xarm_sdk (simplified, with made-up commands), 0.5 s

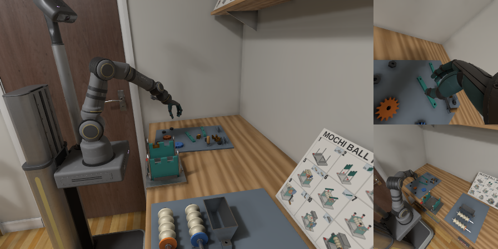R 451 274 967, 5 0 -100, 87 50 4, 27, tips 13 20 105, 20 59 105, 5 59 105. Base. Camera 373 -955 1391, 11 92 -37, 99 -13 -5
arm.set_servo_cartesian([450.7, 274.1, 967.5, 177.5, 1.2, 119.7])
arm.set_gripper_position(283)
arm.move_thumb(12.9, 19.8, 105.0)
arm.move_index(19.6, 59.4, 105.4)
arm.move_middle(5.3, 59.1, 105.1)
base.move(0.0, 0.0, 0.0)

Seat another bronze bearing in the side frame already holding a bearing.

arm.set_servo_cartesian([524.7, 258.3, 955.7, 177.5, 0.8, 92.5])
arm.set_gripper_position(281)
arm.move_thumb(13.1, 19.9, 105.0)
arm.move_index(19.6, 59.5, 105.4)
arm.move_middle(5.0, 58.4, 105.1)
base.move(0.0, -0.1, 0.0)
